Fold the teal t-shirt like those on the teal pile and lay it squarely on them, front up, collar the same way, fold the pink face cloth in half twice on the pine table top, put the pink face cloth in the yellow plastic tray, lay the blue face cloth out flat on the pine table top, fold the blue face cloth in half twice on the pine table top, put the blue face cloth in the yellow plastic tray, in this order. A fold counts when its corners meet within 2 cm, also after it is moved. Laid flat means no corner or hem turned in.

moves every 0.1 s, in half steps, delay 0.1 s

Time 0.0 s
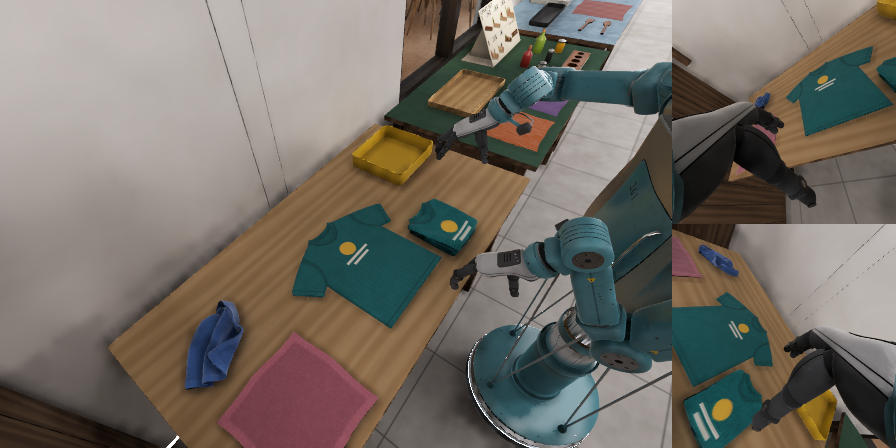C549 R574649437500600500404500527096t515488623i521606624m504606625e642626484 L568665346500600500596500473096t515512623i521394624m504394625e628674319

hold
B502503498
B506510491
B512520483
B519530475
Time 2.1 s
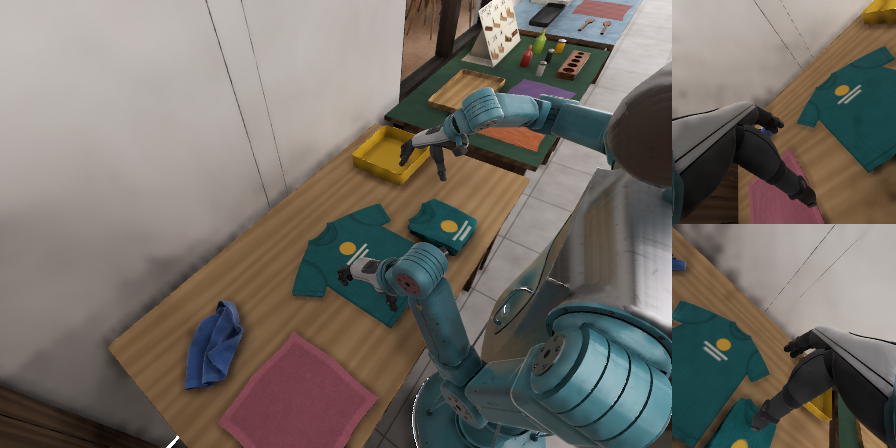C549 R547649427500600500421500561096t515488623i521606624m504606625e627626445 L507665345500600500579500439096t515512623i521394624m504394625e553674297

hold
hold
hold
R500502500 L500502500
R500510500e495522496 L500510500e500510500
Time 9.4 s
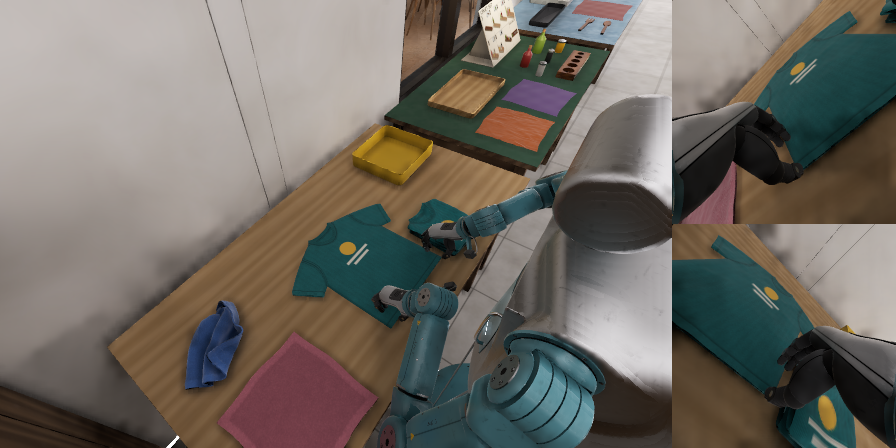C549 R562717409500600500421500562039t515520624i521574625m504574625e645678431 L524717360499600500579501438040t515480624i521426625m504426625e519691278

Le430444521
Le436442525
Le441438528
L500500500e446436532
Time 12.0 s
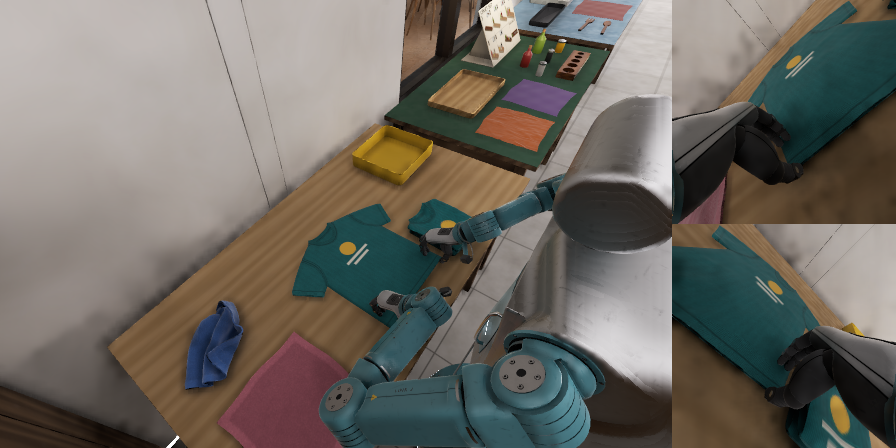C549 R562724410500600500421500562039t515520624i521574625m504574625e646679430 L522724360500600500579500438040t515480624i521426625m504426625e496670287

L500504500
hold
hold
R500502500 L499504498
R500506500 L499506498
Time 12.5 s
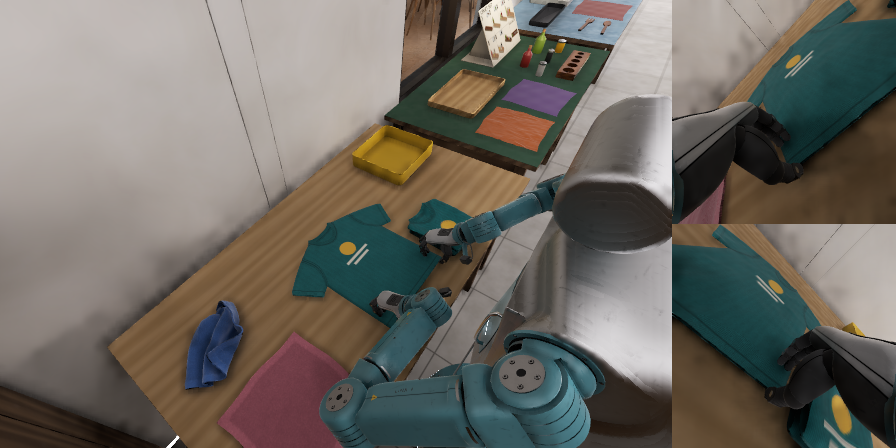C549 R562724410500600500421500562039t515520624i521574625m504574625e646679429 L522724360500600500579500438040t515480624i521426625m504426625e497670287

L500504500
hold
hold
hold
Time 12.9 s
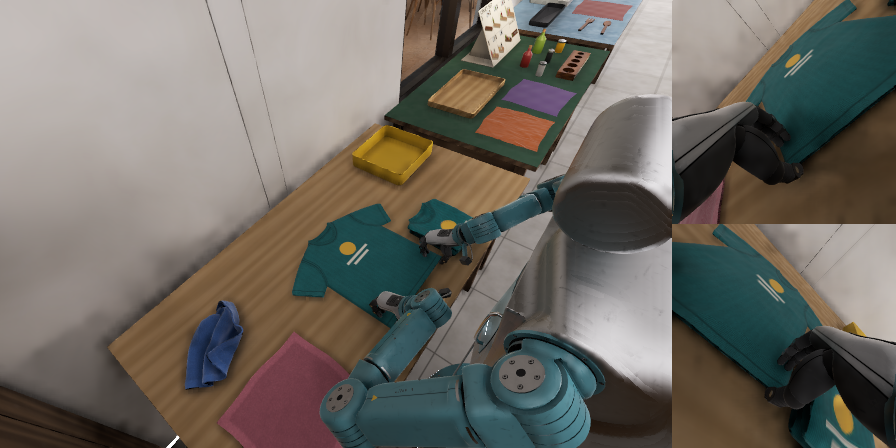C549 R562725410500600500421500562039t515520624i521574625m504574625e646679429 L522725360500600500579500439040t515480624i521426625m504426625e497671287

R500502500 L500504500
R500504500 L500506500
R500504500
hold
hold
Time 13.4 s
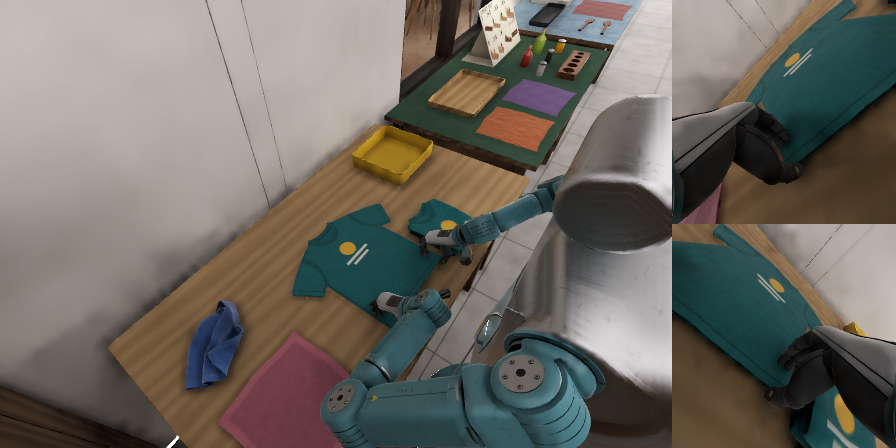C549 R562726410500600500421500562039t515520624i521574625m504574625e647679429 L522726360500600500579500439040t515480624i521426625m504426625e497671287

R500504500 L500504500
R500506500 L500506500
hold
hold
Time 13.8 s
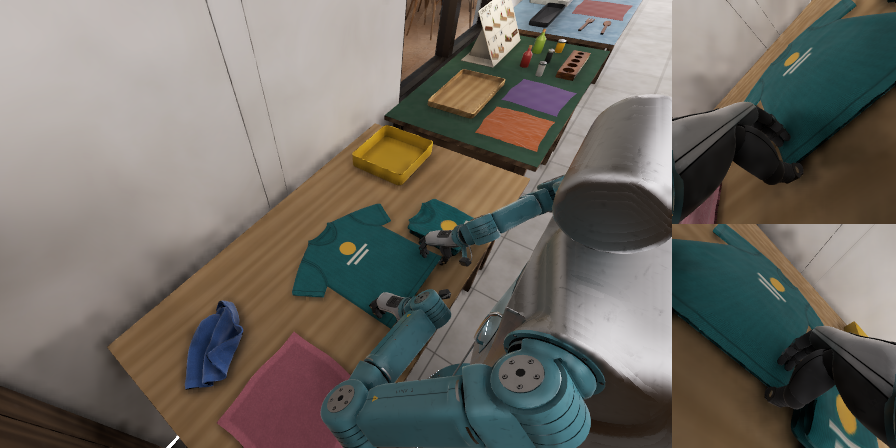C549 R562727410500600500421500562039t515520624i521574625m504574625e647679429 L522727360500600500579500439040t515480624i521426625m504426625e497671287

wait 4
R500504500 L500504500
R500506500 L500506500
hold
R500504500
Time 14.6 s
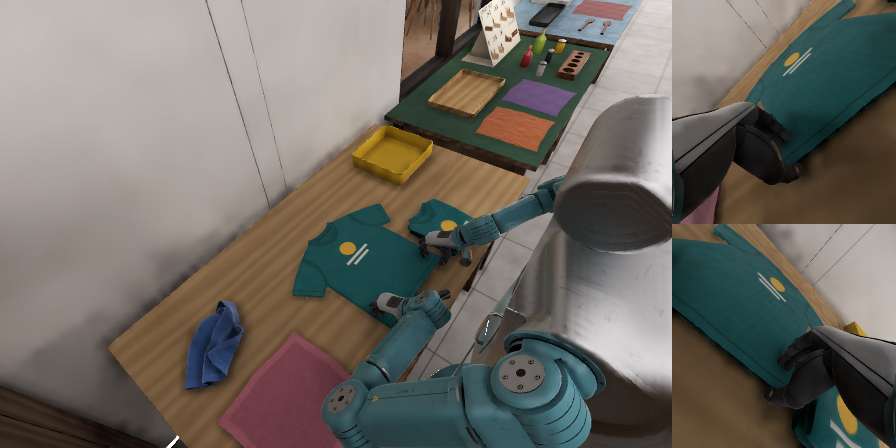C549 R561727410499600500421499562039t515520624i521573625m504574625e647680429 L522727360500600501579501439040t515480624i521426625m504426625e497671287

hold
Li500499500
Ri500501500 Li500499501
Rt500502500i500498500m500498500 Lt500498500i500502500m500502500
Rt500505500i500496500m500496500 Lt500495500i500504500m500504500
R500502500m500496500 Li500505500m500504500
Rt500504500i500496500m500496500 Lt500496500m500504500
Rt500504500i500496500m500496500 Lt500496500i500505500m500504500
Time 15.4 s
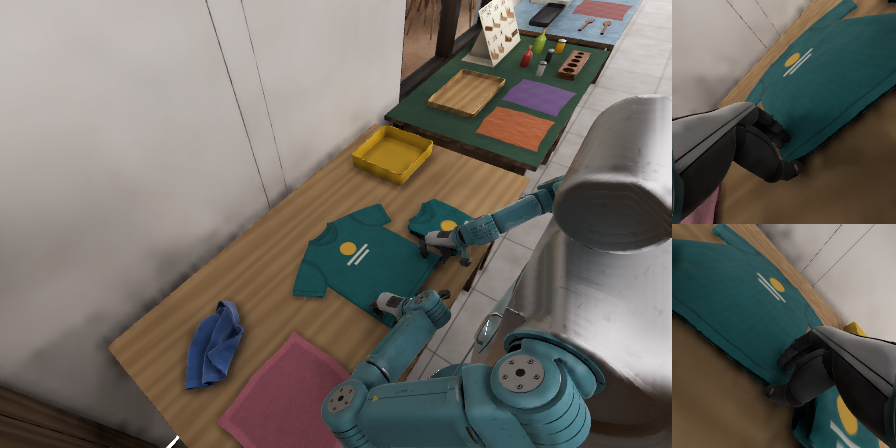C549 R561727410499600500421499562032t515524624i521570625m504571625e647680429 L522727360499600501579501439032t515476624i521429625m504429625e497671287

Ri500496500m500496500 Li500505500m500504500
Rt500504500i500496500m500496500 Lt500496500i500505500m500504500
Rt500504500i500496500m500496500 Lt500496500i500505500m500504500
Rt500504500i500496500m500496500 L500504497t500496500i500506500m500504500
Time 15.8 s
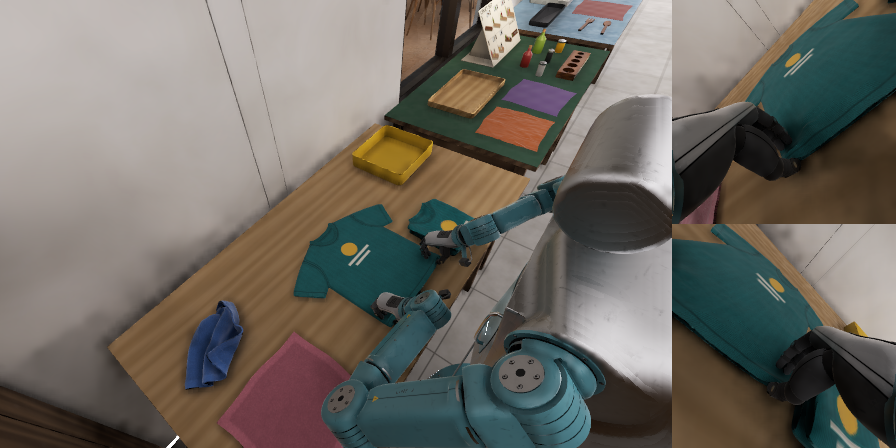C549 R561727410499600500421499562023t516528624i521566625m504566625e647680429 L522727360499600501579501439024t515472624i521434626m504434625e497671287

Rt500504500i500496500m500496500 Lt500496500i500506500m500505500
Rt499504500i500496500m500496500 Lt500496500i500506500m500505500
Rt499504500i500496500m500495500 L502504499t500496500i500506500m500505500
Rt500504500i500496500m500495500 Lt499496500i500507500m500505500
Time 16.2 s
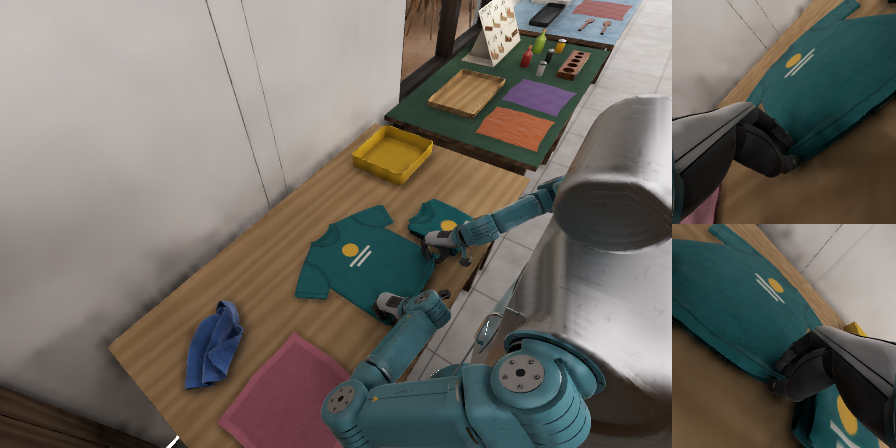C549 R561727410499600500421499562014t515532624i521561625m504562625e647680429 L522727360500600501579501439014t516468624i521440626m504439625e497671286

Rt500504500i500496500m500495500 Lt499496500i500507499m500505500
Rt500504500i500496500m500495500 Lt500495500i500508499m500505500
Rt500505500i500496500m500495500 Lt500495500i500507499m500505500
Rt500505500i500495500m500495500 Lt500495500i500506499m500505500
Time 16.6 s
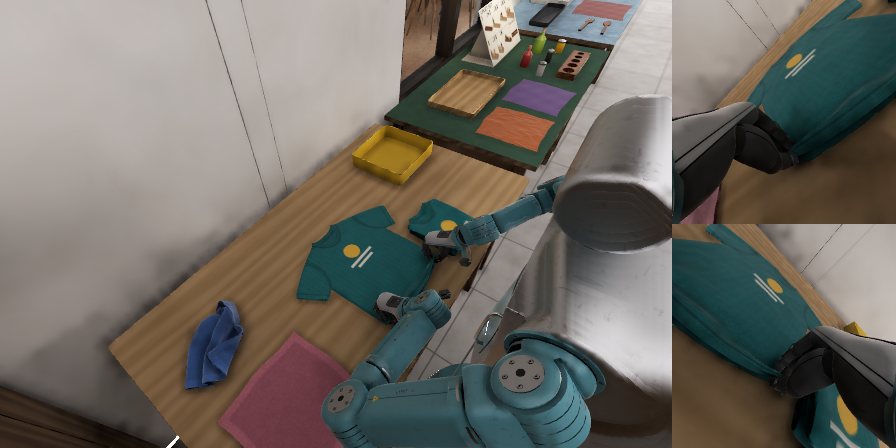C549 R561727410500600500421499562005t515536625i521557625m504556625e647680429 L522727360500600501579501439003t515464625i521447626m504445625e497671287

Rt500506500i500495500m500495500 Lt500493500i500506499m500505500
Rt500507500i500494500m500494500 Lm500506499
Rt500505499i500493499m500493499 Lt500494498i500503499m500502499
Rm500498498 Lt501483494i499510496m500505497
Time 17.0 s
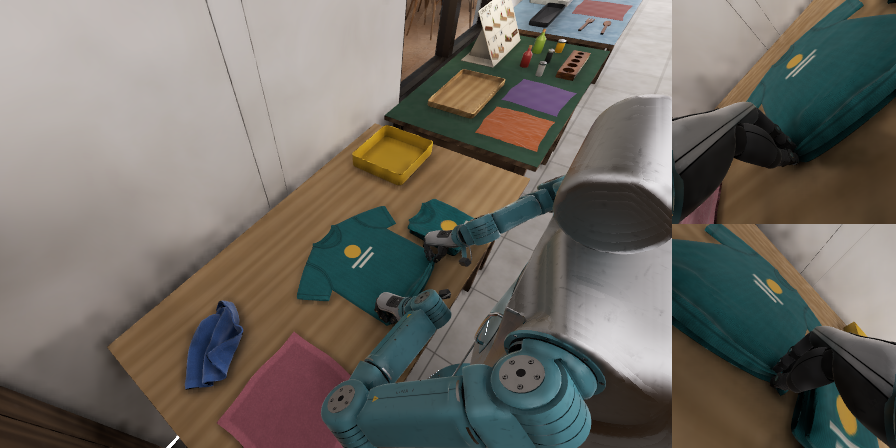C549 R561727410499600500421499562000t515538626i521554627m504552627e647680429 L522726360500600501579501439000t515463626i522449626m504448626e497671287

Rt501516494i499489496m500494497 Lt502472489i498517493m501509495
Rt502528489i498484493m501492495 Lt504465484i497521490m501511494
Rt504535485i497479490m501489495
hold
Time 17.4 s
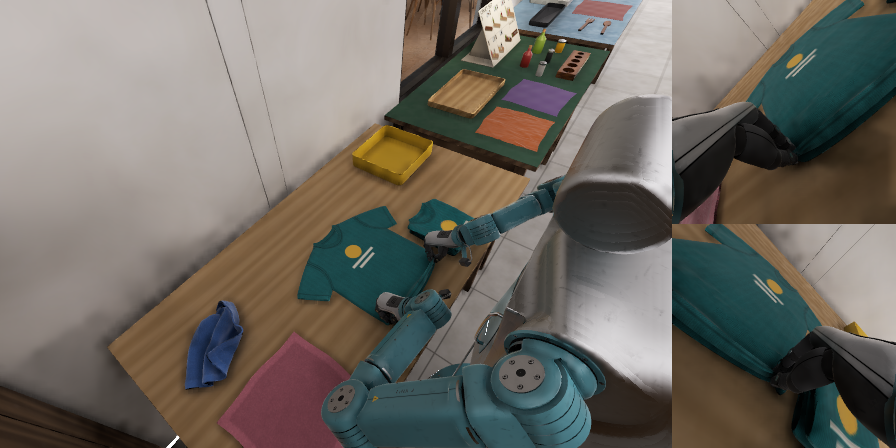C549 R561727410500600500421500562000t515539625i520552626m504550625e647680429 L522727360500600501579500438000t515463626i520450626m505449625e497671287

Rt504533485
hold
hold
R498492501i496479490 L497492500
R500480503 L497482500
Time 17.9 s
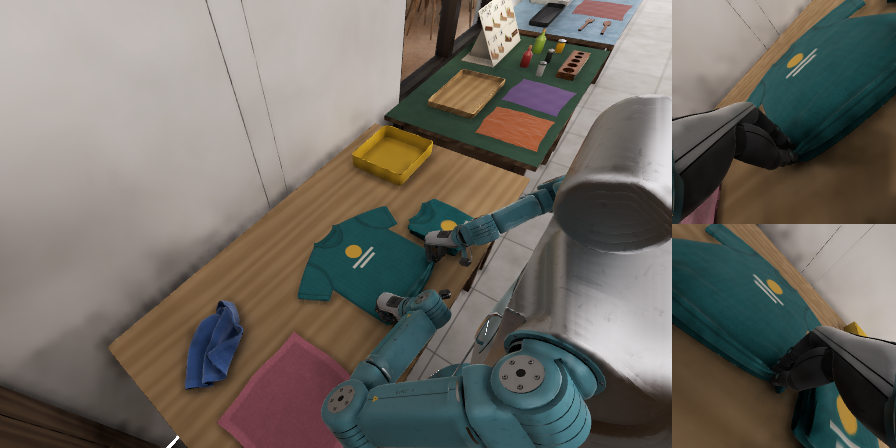C549 R561727410500600500421500562000t516540626i523552626m504549625e647680429 L522726360500600500579500438000t515463626i521450626m505449625e497671287

R498472504 L497474502
R497472502 L497472502
R497472502 L497472502
R497472502 L497472502e489484509
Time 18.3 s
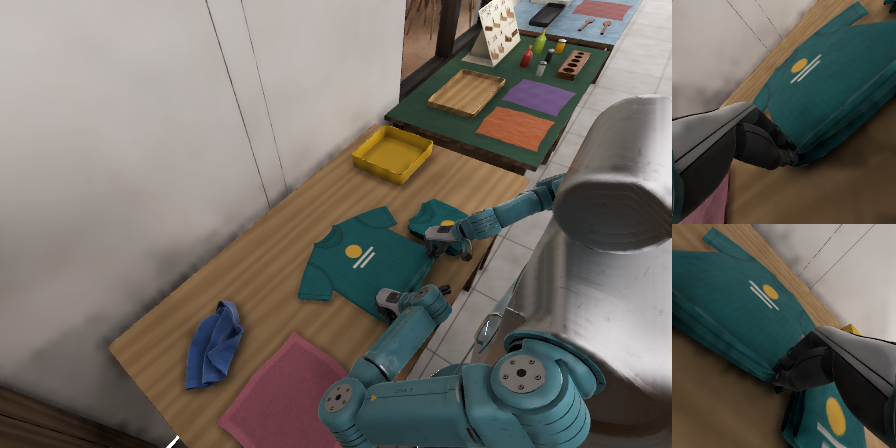C549 R561721411500600500421500562000t516540625i522552626m504549625e646679430 L522721360500600501579500438000t515463626i521450626m505449625e496670287

R497472502 L497472502
R497476502 L497474502
R498484501 L498484501
R500494500
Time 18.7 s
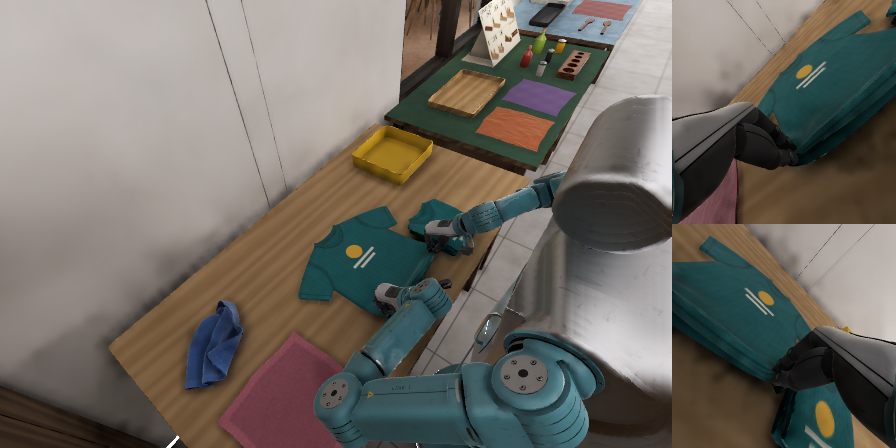C549 R560715411500600500421500562000t516540625i522552626m504549625e644678431 L521715361500600501579500438000t515463626i521450626m505449625e494667288

hold
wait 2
L500500500
R494488505 L494488505
R483468513e478488514 L481468512
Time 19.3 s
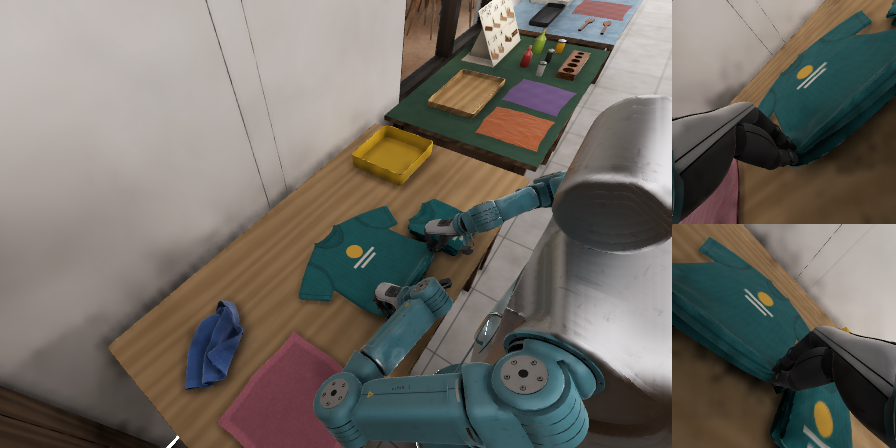C549 R560715411500600500421500562000t516540625i522552626m504549625e644678431 L521715361500600500579500438000t515463626i521450626m505449625e494667289

R473454518 L473454518
R472450519 L469448519
R471448518 L468448517
R469446516 L468448514
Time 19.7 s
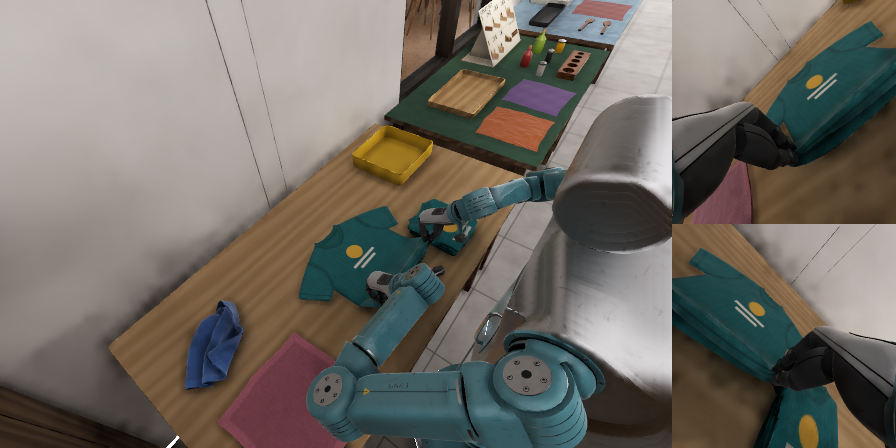C549 R555705415500600500421500562000t516540625i522552626m504549625e638676434 L515705365500600501579500438000t515463626i521450626m505449625e492662290

R469446516 L468448514e483464508
R469448516 L468446514
R468446514 L468446514
R465446514 L465446514
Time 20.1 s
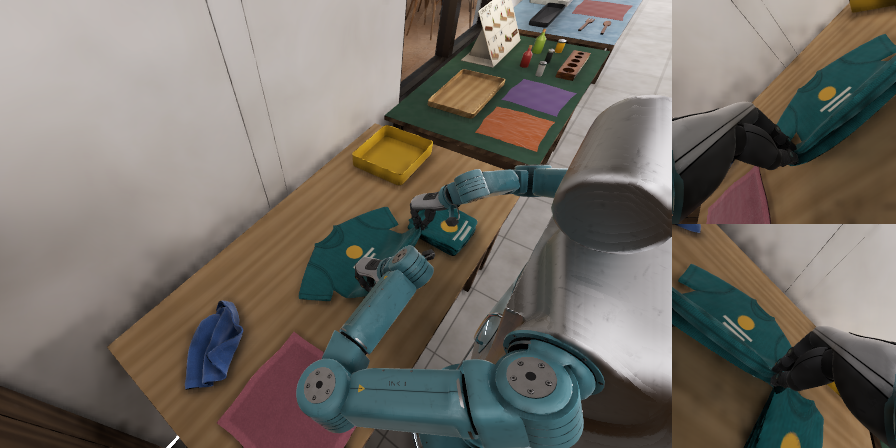C549 R548694418500600500421500562000t516540625i522552626m504549625e628673437 L509694368500600501579500438000t515463626i521450626m505449625e488655291

R463446514 L461446515
R459446516 L458446515
R457444513e446466509 L457444513
R457444510e448452515 L456444511
